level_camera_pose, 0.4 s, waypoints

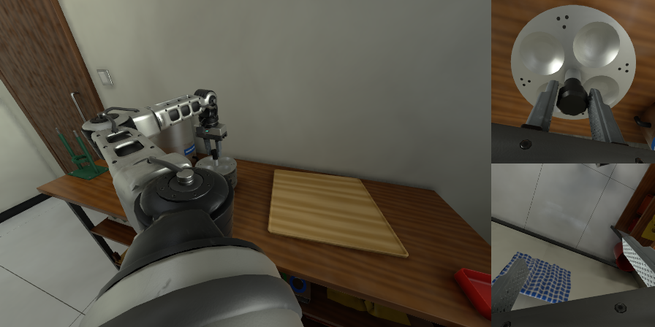R 360 -30 -343, 0 100 0, -31 0 95, 110. L -127 303 595, 3 100 9, -93 0 36, 35. Base. Head 72 31. Camera 484, 0 51 86, 100 0 0
R590492164500600500469500595110 L468576399503600509407500536035 B500500500 E500500

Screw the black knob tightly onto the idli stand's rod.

L468577399502600508405499532045 E499500
